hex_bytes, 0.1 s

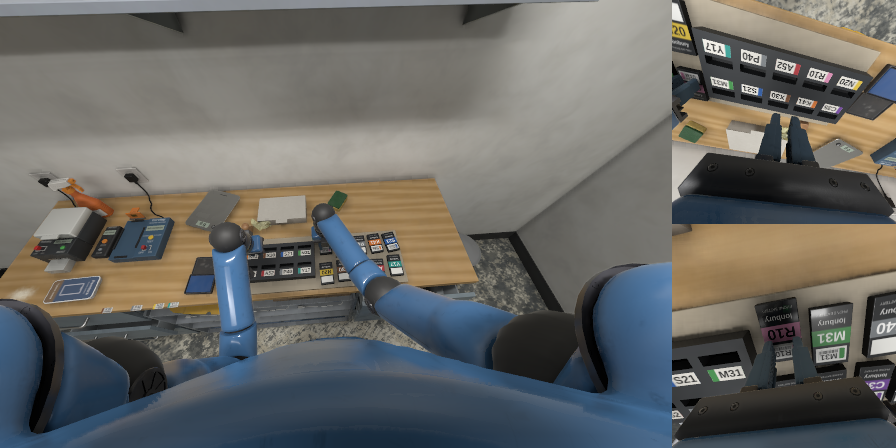R -43 825 421, -1 100 0, 100 1 10, 26. L -270 686 329, -4 96 29, -99 0 -14, 13. Base. Camera 869, 0 84 54, 100 0 0

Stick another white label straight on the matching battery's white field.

7DC8027FE800800800DC2800800800800800800DBE800800800
